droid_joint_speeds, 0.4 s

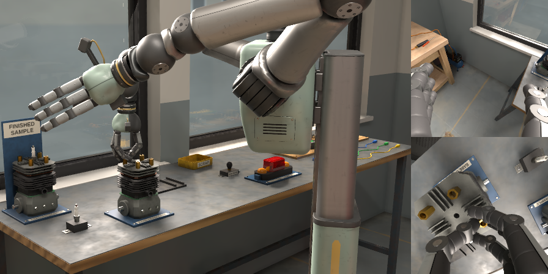R joints 109 39 -115 101 -73 11 127, 545 -224 202, 1 1 -100, 91 42 2, 8, tips 0 -8 145, 23 -6 140, 0 17 148, -23 -6 140. L joints 42 139 -42 142 -12 -1 -146, 470 420 470, 86 -7 -50, -8 -100 0, 126, tips 0 76 145, 23 -74 147, 0 -74 147, -23 -74 147. Torso joints 769. Base. Camera -1 1462 661, 16 -96 -22, -99 -17 1

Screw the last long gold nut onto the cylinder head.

[0.00, -0.02, 0.00, -0.04, 0.00, 0.01, -0.01, 0.91, 0.000, -0.016, 0.004, 0.000, 0.006, 0.000, 0.000, 0.029, 0.007, 0.000, 0.006, 0.000, 0.00, 0.00, 0.00, 0.00, 0.00, 0.00, 0.00, 0.00, 0.000, 0.000, 0.000, 0.000, 0.000, 0.000, 0.000, 0.000, 0.000, 0.000, 0.000, 0.000, 0.000, 0.000, 0.000, 0.000]
